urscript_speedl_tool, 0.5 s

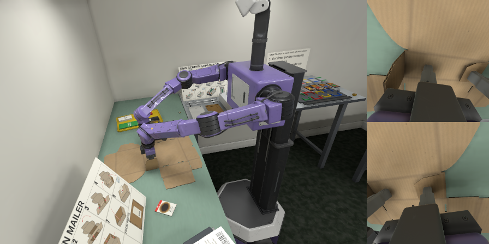R -263 734 975, 5 98 -17, -27 17 95, 0. L -229 740 848, -4 99 13, -27 -14 95, 0. Base. Camera 1555, -4 51 86, 100 7 0

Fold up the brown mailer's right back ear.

speedl(in_tool([-0.175, -0.024, -0.051, -0.06, 0.00, 0.00]), a=5) # right
rq_move(255) # right
speedl(in_tool([-0.005, 0.004, -0.024, 0.00, 0.00, 0.00]), a=5) # left
rq_move(255) # left
set_base([0.000, 0.000, 0.000])
